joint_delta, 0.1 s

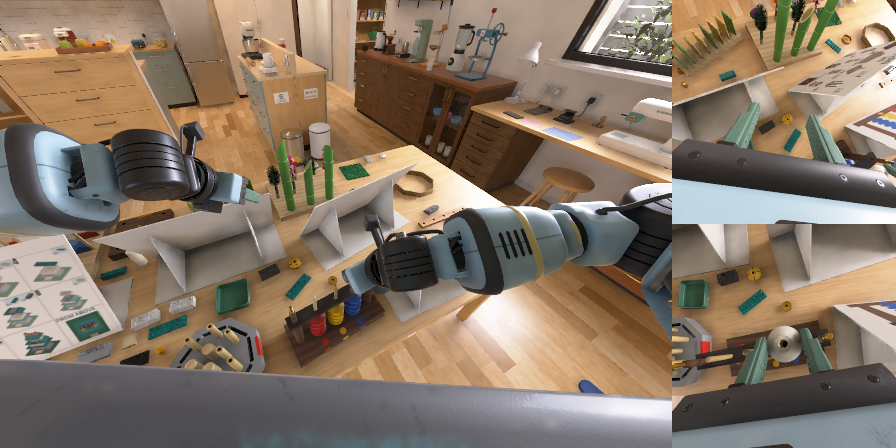R joints 99 30 -105 126 46 -66 -105, 403 -27 223, 45 30 -84, 55 -83 0, 42. L joints 106 59 -89 127 57 -73 -114, 493 234 362, 67 -8 -74, -12 -99 -1, 60. Torso joints 503. Base. Head 3 45. Camera 115 5 670, 70 4 -71, 5 -100 0

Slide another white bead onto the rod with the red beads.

R465495480481452514508490 L500501500499500501499500 B500500500 E500499
